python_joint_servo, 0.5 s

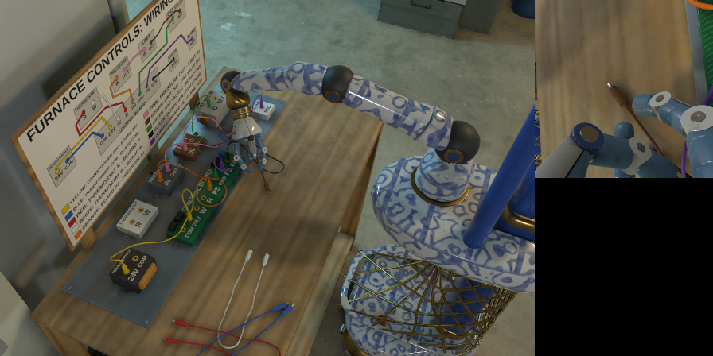R joints -4 68 -6 48 35 98 39, 568 135 898, -50 48 -72, 50 -51 -69, 26, tips 0 29 102, 15 8 147, -15 9 147. Torso joints 537. Base. Camera 132 1041 2071, 26 -58 -77, -91 -41 1
arm.servo_j([-0.062, 1.194, -0.103, 0.834, 0.606, 1.715, 0.682])
arm.gripper.move(0.026)
arm.move_thumb(0.000, 0.029, 0.102)
arm.move_index(0.015, 0.008, 0.147)
arm.move_middle(-0.015, 0.009, 0.147)
torso.move(0.537)
base.move(0.000, 0.000, 0.000)

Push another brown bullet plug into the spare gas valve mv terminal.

arm.servo_j([-0.069, 1.123, -0.103, 1.052, 0.620, 1.576, 0.630])
arm.move_index(0.015, 0.009, 0.147)
